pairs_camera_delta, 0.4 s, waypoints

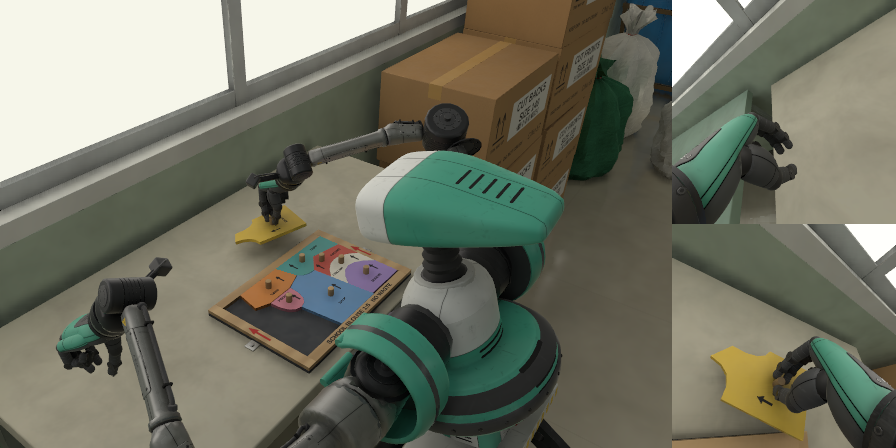R -156 -16 1494, -2 83 55, -55 -47 69, 6, tips 15 33 124, 24 54 126, 6 54 125, -10 41 60, -22 40 54. L -387 234 1012, 0 84 55, 93 20 -30, 22, tips 15 -29 125, 24 -66 126, 6 -66 125, -10 -40 66, -22 -39 60. Base. Camera 891, 1 -83 -55

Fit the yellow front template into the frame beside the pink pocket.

R: position x=+24 y=+53 z=-86 rotation rx=+0.8 ry=+16.5 rz=+12.3 grip=-6 thumb thumb_x=+1 thumb_y=+7 thumb_z=-2 index index_x=-2 index_y=-5 index_z=-2 middle middle_x=+0 middle_y=-2 middle_z=-1 ring ring_x=+0 ring_y=+1 ring_z=-2 little little_x=+0 little_y=+1 little_z=-2 | L: position x=-1 y=+0 z=+0 rotation rx=+0.2 ry=+0.2 rz=+0.2 grip=+1 thumb thumb_x=+0 thumb_y=+0 thumb_z=+0 index index_x=+0 index_y=+0 index_z=+0 middle middle_x=+0 middle_y=+0 middle_z=+0 ring ring_x=+0 ring_y=+0 ring_z=+0 little little_x=+1 little_y=+0 little_z=-1 | base forward=+1 left=-1 turn_left=+0.0
